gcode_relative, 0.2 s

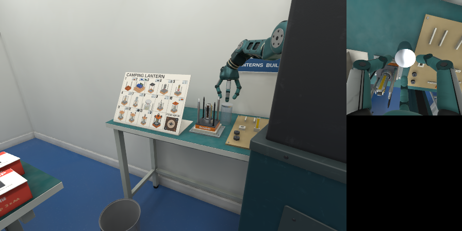R 402 448 139, 0 0 -100, -4 -100 0, 62, tips 0 -40 152, 34 20 152, -34 20 152. Base. Camera -408 41 370, 66 66 -35, 70 -72 -2

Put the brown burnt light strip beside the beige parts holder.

G91 G1 X-12.4 Y2.0 Z23.5 A0.0 B-0.1 C2.5 S40.7
M100 (thumb) 0.0 7.9 0.0
M100 (index) -6.6 -4.2 0.0
M100 (middle) 6.6 -4.2 0.0
